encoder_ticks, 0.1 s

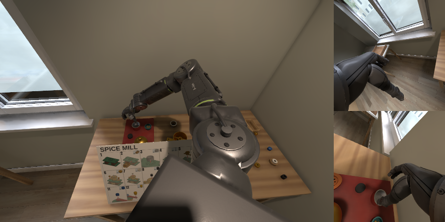R joints 83 61 -123 82 61 -18 43, 556 -395 981, -1 0 -100, 100 8 -1, 65, tips 13 0 104, 20 78 105, 5 78 105, -8 34 56, -18 33 50. L joints -11 133 32 120 104 -57 55, 463 226 1387, 0 0 -100, -100 0 0, 81, tips 13 10 103, 18 -89 104, 3 -90 105, -11 -90 102, -24 -88 86. Torso joints 916. Base. Head -59 46. Camera 96 -70 1587, 36 -60 -72, -85 -52 0
2996,2748,651,2980,2746,1844,2534,65,13,0,104,20,78,105,5,78,105,-8,34,56,-18,33,50,1920,3562,2415,3412,3236,1403,2668,81,13,10,103,18,-89,104,3,-90,105,-11,-90,102,-24,-88,86,916,0,0,2048,1382,2566

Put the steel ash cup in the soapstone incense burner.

2903,2685,648,2817,3004,1950,2281,65,13,0,104,20,78,105,5,78,105,-9,34,56,-17,32,50,1922,3563,2417,3408,3242,1399,2663,81,13,10,103,18,-89,104,3,-90,105,-11,-90,102,-24,-88,86,913,0,0,2048,1382,2566
